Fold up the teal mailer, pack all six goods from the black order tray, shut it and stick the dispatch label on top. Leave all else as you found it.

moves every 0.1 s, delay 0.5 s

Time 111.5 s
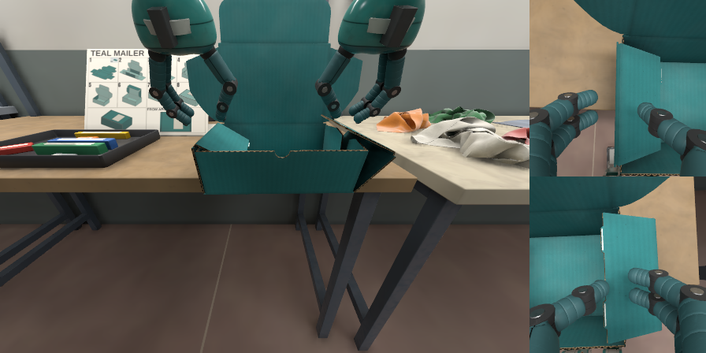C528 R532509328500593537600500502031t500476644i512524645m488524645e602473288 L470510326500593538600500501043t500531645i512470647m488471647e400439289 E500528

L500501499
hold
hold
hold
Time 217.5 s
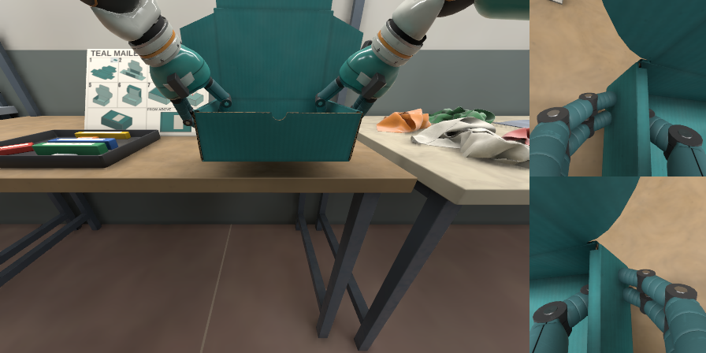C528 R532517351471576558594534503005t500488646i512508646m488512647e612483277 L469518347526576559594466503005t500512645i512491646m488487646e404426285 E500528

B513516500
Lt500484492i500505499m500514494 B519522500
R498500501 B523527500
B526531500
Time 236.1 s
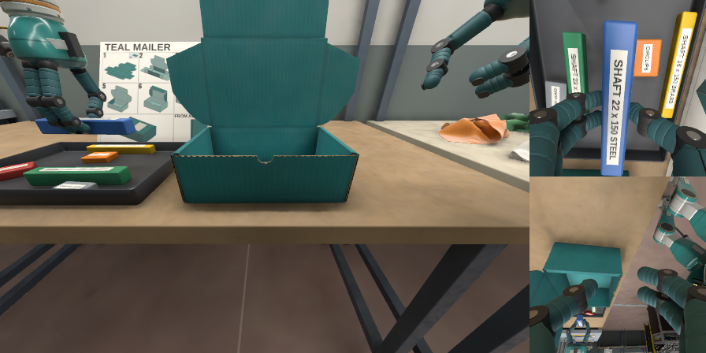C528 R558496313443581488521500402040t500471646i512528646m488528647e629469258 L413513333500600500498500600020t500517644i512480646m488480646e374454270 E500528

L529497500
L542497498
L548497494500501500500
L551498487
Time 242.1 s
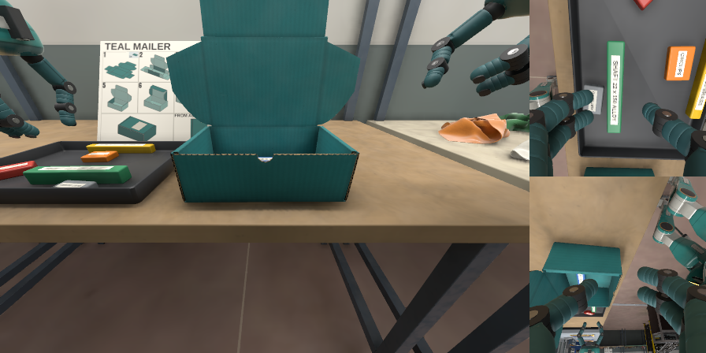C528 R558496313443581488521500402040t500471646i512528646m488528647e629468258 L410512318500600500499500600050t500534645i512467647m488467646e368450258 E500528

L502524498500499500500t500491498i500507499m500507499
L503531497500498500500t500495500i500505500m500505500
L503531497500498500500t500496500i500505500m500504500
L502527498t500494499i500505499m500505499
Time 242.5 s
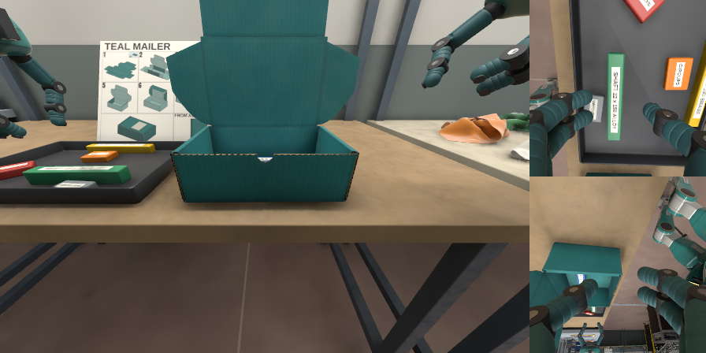C528 R558496313443581488521500402040t500471646i512528646m488528647e629468258 L407512318500600500498500600051t500535645i512466647m488467646e367450256 E500528

L501522499t500484495i500513497m500512497
L500519499t500497500i500503500m500502500
L500517500t500505502i500497501m500497501
L500511500t500510504m500494502
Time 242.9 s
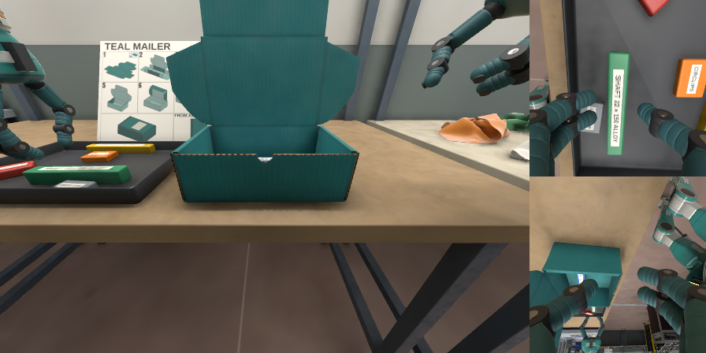C528 R558496313443581488521500402040t500471646i512528646m488528647e629468258 L408524317500600500496500600040t500529645i512471646m488472646e367454257 E500528

Lt500500502i500502501m500502501
Lt500491501i500510501m500510501
Lt500492498i500505499m500505499
Lt500497499i500502500m500502500
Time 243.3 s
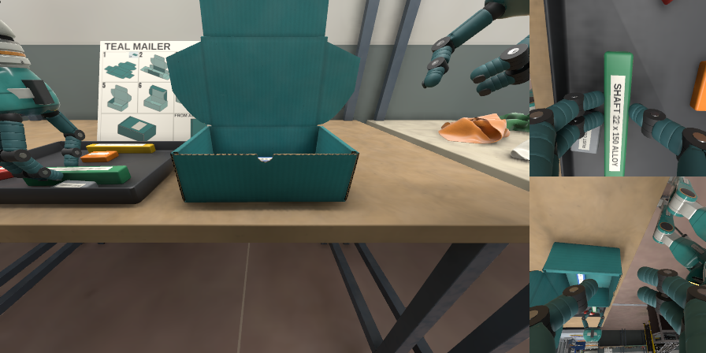C528 R558496313443581488521500402040t500471646i512528646m488528647e629468258 L409533316500600500496500600029t500523644i512477646m488476645e367457258 E500528

Lt500496499i500503499m500502499
Lt500485495i500512497m500511497
Lt500475489i500521492m500520493
Lt500470485i500525490m500524491
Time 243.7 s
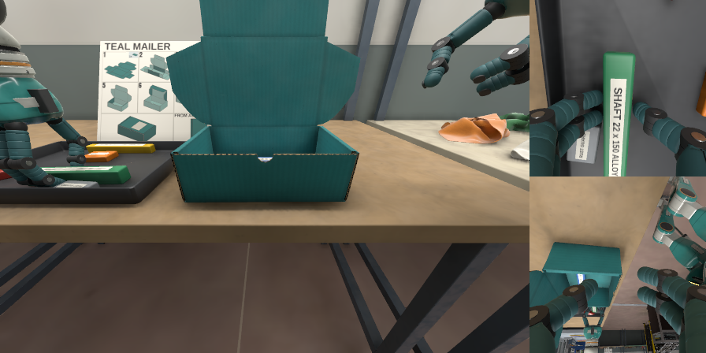C528 R558496313443581488521500402040t500471646i512528646m488528647e629468258 L409534317500600500496500600026t500522646i512479647m488479647e367458258 E500528

hold
hold
Lt500473486i500523490m500522491
hold
L500498500
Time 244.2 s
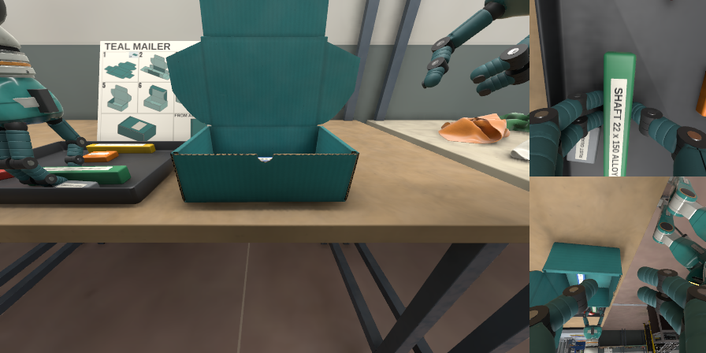C528 R558496313443581488521500402040t500471646i512528646m488528647e629468258 L409534317500600500496500600020t500518645i512481646m488481646e367458258 E500528

L500490500t500474487i500522491m500521491e501492500
L500481500
L500476499
L500473499
L500468500
L500467500
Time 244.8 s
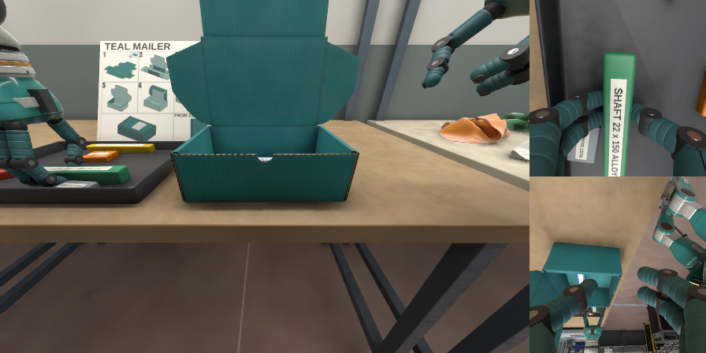C528 R558496313443581488521500402040t500471646i512528646m488528647e629468258 L409533317500600500496500600020t500518645i512481646m488482646e367456258 E500528

L500473500
L500480500
L500489500
hold
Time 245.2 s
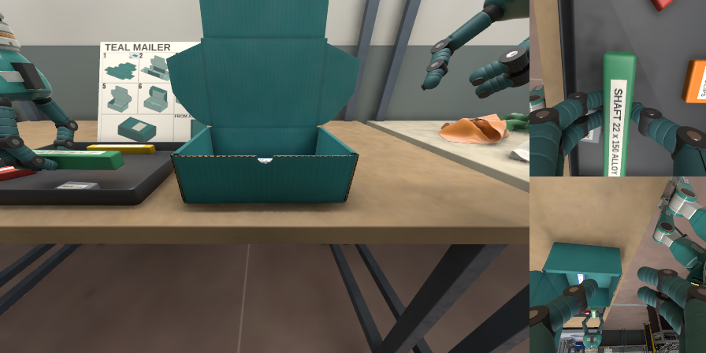C528 R558496313443581488521500402040t500471646i512528646m488528647e629469258 L409525316500600500496500600020t500518645i512481646m488481646e367453257 E500528

hold
hold
L513499501
L527499502
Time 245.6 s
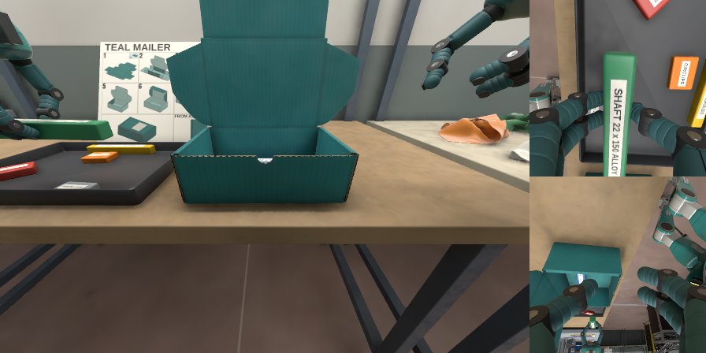C528 R558496313443581488521500402040t500471646i512528646m488528647e629469258 L409512316500600500496500600020t500518645i512481646m488482646e367450256 E500528

L540499503
L547499503500501499500
L550499503e521506532
L551499503500501500500e524505533
L552499503500501500500e527506533
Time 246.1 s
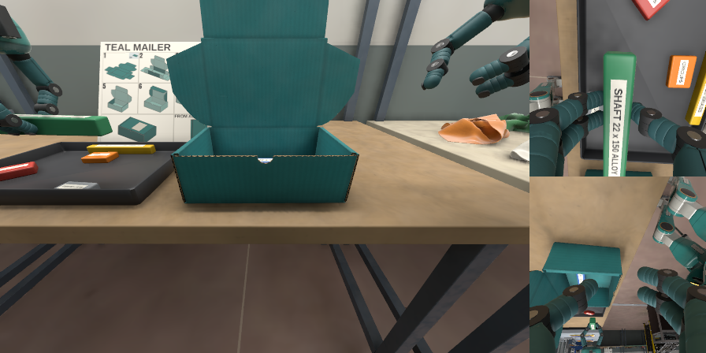C528 R558496313443581488521500402040t500471646i512528646m488528647e629469258 L412512317500600500496500600020t500518645i512481646m488482646e368451259 E500528

L551499503500501499500e531505532
L551499502499501499500e534505531
L551499502e537506530
L552499503498501499500e540504528
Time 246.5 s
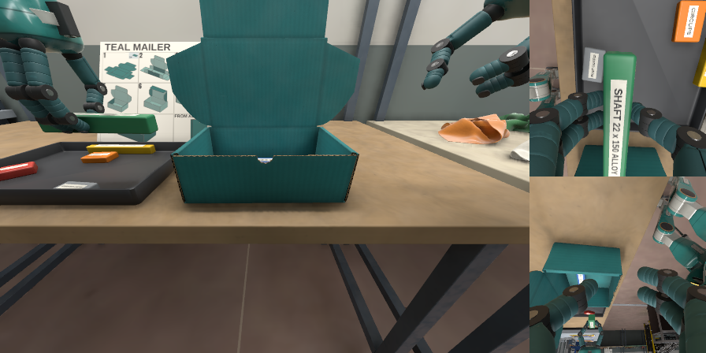C528 R558496313443581488521500402040t500471646i512528646m488528647e629469259 L432511318500600500497500600020t500518645i512481646m488482646e377453273 E500528

L551500503497500499500
L551500502497500499500
L550502501497500500500
L544509500496500500500
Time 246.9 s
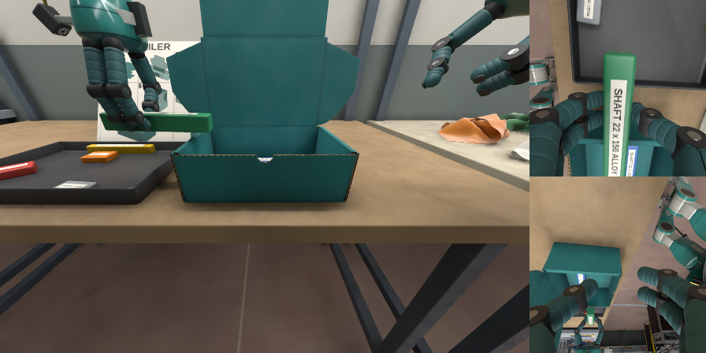C528 R558496313443581488521500402040t500471646i512528646m488528647e629469258 L452511319500600499499501600020t500518645i512481646m488482646e388455284 E500528

L537519498495500499500
L522530494496500499500t500475488m500522490
L506535493497500499500
L500531494498500499500
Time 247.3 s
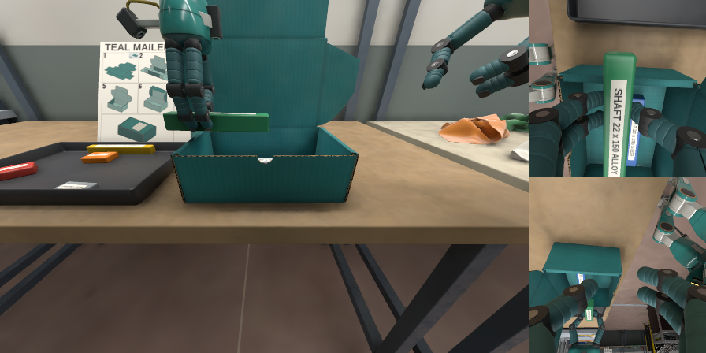C528 R558496313443581488521500402040t500471646i512528646m488528647e629469258 L475512321500600495499505600020t500518645i512481646m488482646e406458295 E500528

L499524496499500500500
R500500500 L500520497
L500517499
L500510500
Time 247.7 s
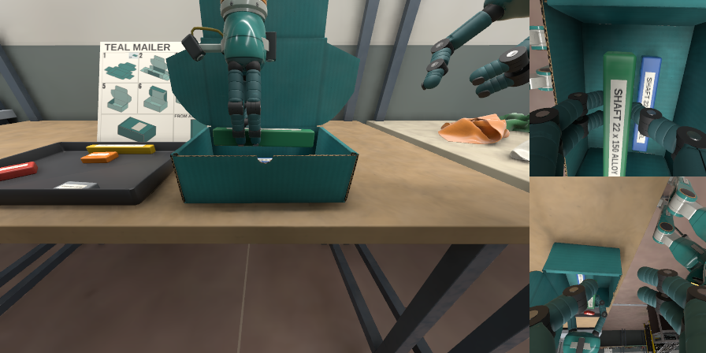C528 R558496313443581488521500402040t500471646i512528646m488528647e628469258 L490522319500599488499512599020t500518645i512481646m488482646e421465300 E500528

L500504500t500481492i500517494m500517493
Lt500493498i500506498m500506498
Lt500501500i500499500m500499500
Lt500503500i500498500m500498500
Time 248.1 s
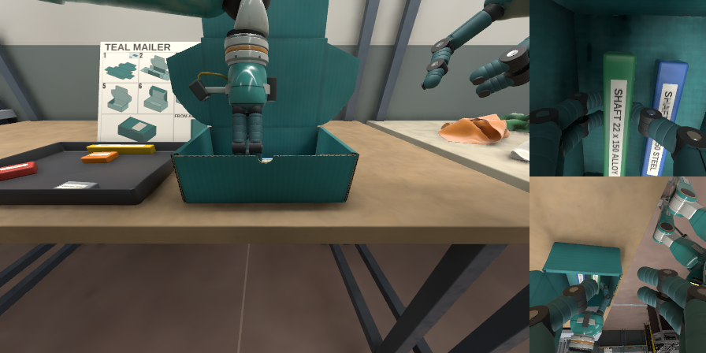C528 R558496313443581488521500402040t500471646i512528646m488528647e629469258 L490532318500599486499514599020t500518645i512481646m488482646e421471300 E500528

Lt500504500i500498500m500498500
hold
Lt500505501
Lt500505501m500500499
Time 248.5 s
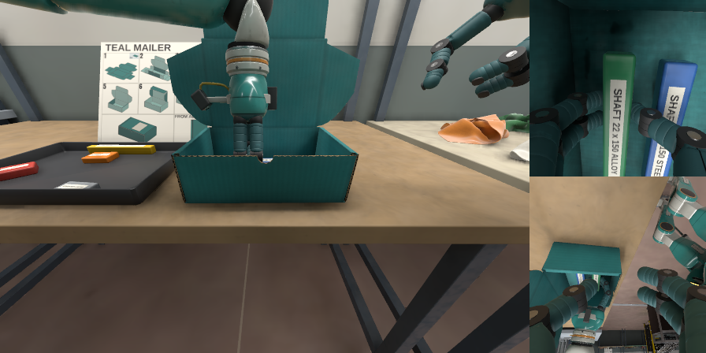C528 R558496313443581488521500402040t500471646i512528646m488528647e629469259 L490533318500599487499513599021t500518645i512480647m488480646e421471300 E500528

Lt500506501m500501499
hold
Lt500506502
Lt500506502
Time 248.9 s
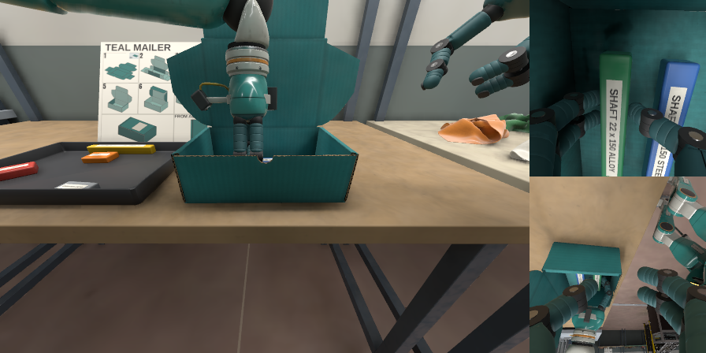C528 R558496313443581488521500402040t500471646i512528646m488528647e629469259 L490534318500599487499513599024t500519644i512477647m488477647e421471300 E500528

Lt500507502
hold
hold
L499490502
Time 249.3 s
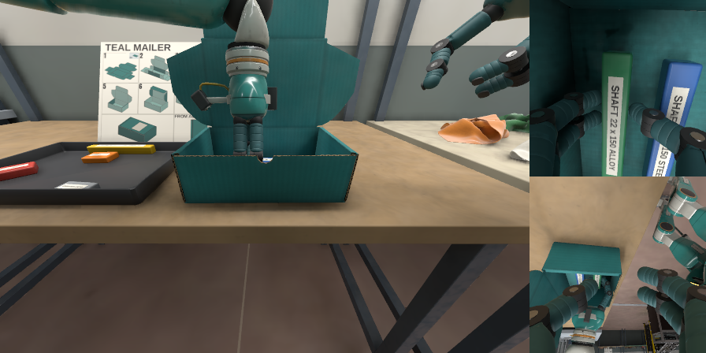C528 R558496313443581488521500402040t500471646i512528646m488528647e629469259 L490534318500599487499513599026t500520644i512477647m488477646e421471300 E500528

L498476504
L498462508502500500500t500501500
L494457511505500500500t500498500
L477466508506500500500m500500501
L459480503505500500500m500499501
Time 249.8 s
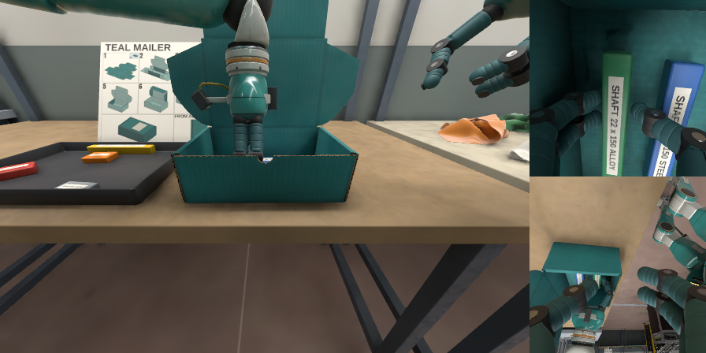C528 R558496313443581488521500402040t500471646i512528646m488528647e629469259 L490533318501599487499513599028t500522645i512477647m488477646e421471300 E500528

L448491500504501500500
L446496500503503500500e454491479
L446498504503508501500
L447498509502513501500
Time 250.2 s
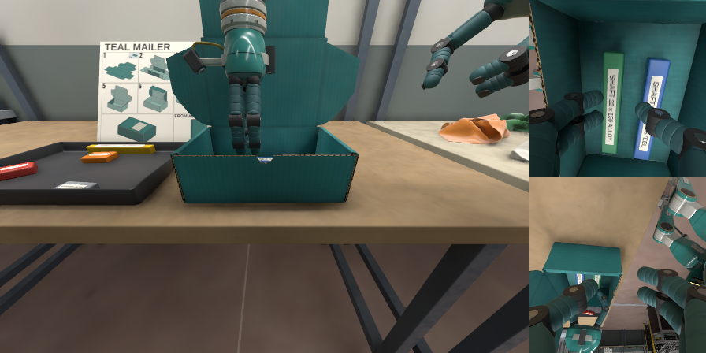C528 R558496313443581488521500402040t500471646i512528646m488528647e629469258 L489519321500600491499509600032t500526646i512477647m488478646e419463300 E500528

L448499516501520501500
L452500520501525501500
L458500522500527501500
L462500523500528501500
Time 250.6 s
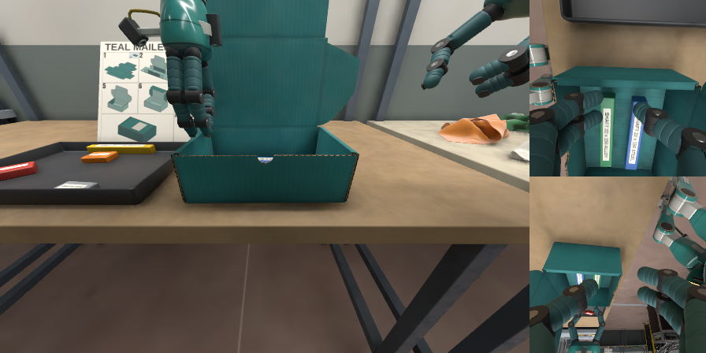C528 R558496313443581488521500402040t500471646i512528646m488528647e629469258 L468513321501600498501502600030t500525646i512477647m488477647e401458292 E500528

L464501521500528501500
L464500518500528501500t500503500i500496500m500496500
L465500514500528500500t500508500i500492500m500492500
L465500511500528500500t500503500i500496500m500497500
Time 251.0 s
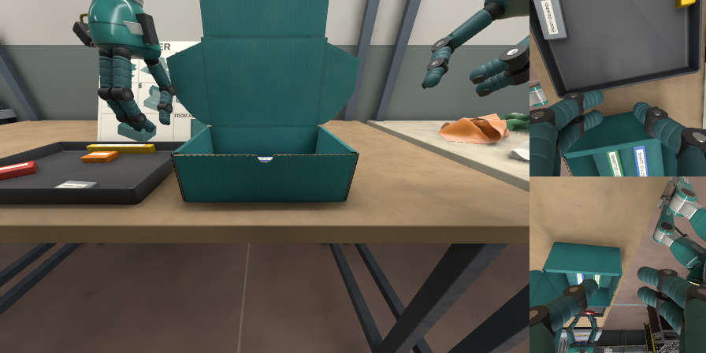C528 R558496313443581488521500402040t500471646i512528646m488528647e629469258 L446513327500600500529500596030t500525646i512477647m488477647e387457283 E500528

L465500509501528501500t500509500i500490500m500491500
L465500507501528501500t500503500i500497500m500497500
L466501505500528501500t500511500i500489500m500489500
L468500505500526501500t500503500i500497500m500497500
